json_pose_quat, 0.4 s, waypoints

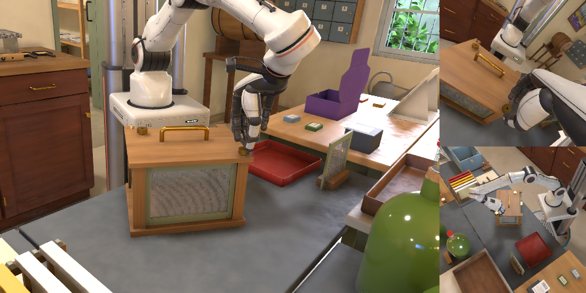R 614 44 965, -1 2 -100, -97 25 1, 40, tips 21 36 177, 30 97 178, 5 97 178, -18 98 173, -39 101 155. Base. Camera 1295 -445 1282, -79 48 -38, 49 87 8
{"arm": {"position": [0.614, 0.044, 0.965], "rotation": [0.003, -0.614, 0.790, 0.009], "gripper": 0.040, "thumb": [0.021, 0.036, 0.177], "index": [0.030, 0.097, 0.178], "middle": [0.005, 0.097, 0.178], "ring": [-0.018, 0.098, 0.173], "little": [-0.039, 0.101, 0.155]}, "base": [0.000, 0.000, 0.000]}

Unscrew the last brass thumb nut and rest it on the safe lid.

{"arm": {"position": [0.616, 0.040, 0.942], "rotation": [0.003, -0.614, 0.789, 0.009], "thumb": [0.022, 0.036, 0.177], "index": [0.030, 0.096, 0.178], "little": [-0.039, 0.100, 0.155]}}
